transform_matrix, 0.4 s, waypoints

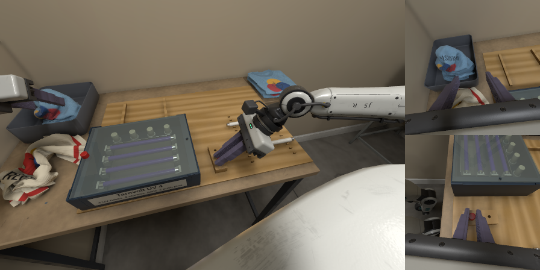R 374 -220 851, 24 54 -80, 91 -41 -1, 17. L 713 191 983, 68 -19 -71, -26 -97 0, 70. Base. Head -28 47. Camera 140 -37 1271, 60 -32 -73, -47 -88 0
right matrix: 0.336 0.910 0.244 0.374 0.729 -0.415 0.544 -0.220 0.596 -0.005 -0.803 0.851; gripper: 0.017
left matrix: 0.682 -0.259 0.684 0.713 -0.180 -0.966 -0.186 0.191 0.708 0.004 -0.706 0.983; gripper: 0.070
base: 0.000 0.000 0.000
head: -0.487 0.819

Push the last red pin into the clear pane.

right matrix: 0.408 0.862 0.300 0.395 0.691 -0.506 0.516 -0.210 0.596 -0.003 -0.803 0.924; gripper: 0.000
head: -0.486 0.819
